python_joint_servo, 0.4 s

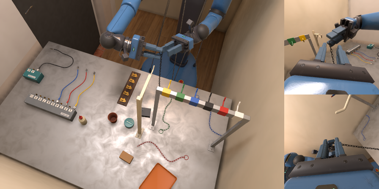R joints -14 55 40 83 -99 157, 614 143 396, -38 91 -13, 47 7 -88, 24. L joints 3 -9 126 47 -30 116, 571 159 378, 94 -32 9, -26 -88 -39, 34. Torso joints 804. Base. Camera 1128 404 1119, -38 -25 -89, -57 82 0
right.servo_j([-0.244, 0.965, 0.702, 1.453, -1.734, 2.742])
right.gripper.move(0.024)
left.servo_j([0.052, -0.149, 2.198, 0.824, -0.526, 2.031])
left.gripper.move(0.034)
torso.move(0.804)
base.move(0.000, 0.000, 0.000)

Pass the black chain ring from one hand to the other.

right.servo_j([-0.244, 0.962, 0.708, 1.454, -1.734, 2.745])
right.gripper.move(0.019)
left.servo_j([0.027, -0.095, 2.143, 0.792, -0.509, 2.051])
